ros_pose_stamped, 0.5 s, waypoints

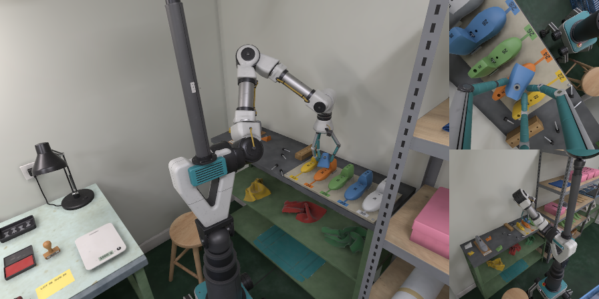R 29 -587 92, 0 0 -100, 85 52 0, 33, tips 0 -46 199, 11 6 201, -8 6 200. Base. Camera -764 304 813, 78 -39 -49, -49 -87 -9
pose: {position: {x: 0.0293, y: -0.5871, z: 0.0920}, orientation: {x: -0.489, y: -0.872, z: 0.000, w: 0.001}}
gripper: {position: 0.0331}
thumb: {thumb_x: 0.0000, thumb_y: -0.0465, thumb_z: 0.1995}
index: {index_x: 0.0105, index_y: 0.0064, index_z: 0.2010}
middle: {middle_x: -0.0084, middle_y: 0.0057, middle_z: 0.2000}
base: {forward: 0.0000, left: 0.0000, turn_left: 0.000}

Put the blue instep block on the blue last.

pose: {position: {x: -0.1055, y: -0.6113, z: 0.0663}, orientation: {x: -0.631, y: -0.775, z: 0.003, w: 0.006}}
gripper: {position: 0.0188}
thumb: {thumb_x: 0.0000, thumb_y: -0.0386, thumb_z: 0.1987}
index: {index_x: 0.0073, index_y: 0.0009, index_z: 0.1995}
middle: {middle_x: -0.0048, middle_y: 0.0002, middle_z: 0.1982}
base: {forward: 0.0005, left: -0.0006, turn_left: 0.000}
